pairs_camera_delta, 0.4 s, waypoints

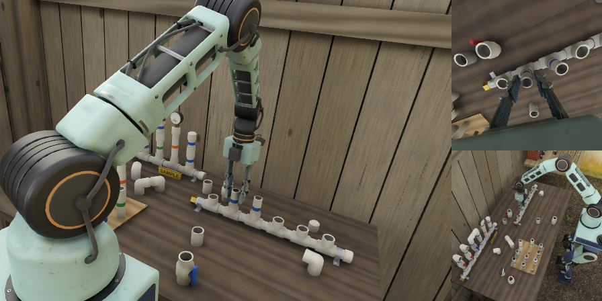R 31 137 924, -12 93 35, 84 28 -47, 38. Base. Camera 564, 12 -92 -37

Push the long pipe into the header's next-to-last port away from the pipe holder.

position x=+0 y=-34 z=-13 rotation rx=+0.2 ry=+0.1 rz=+0.0 grip=+3
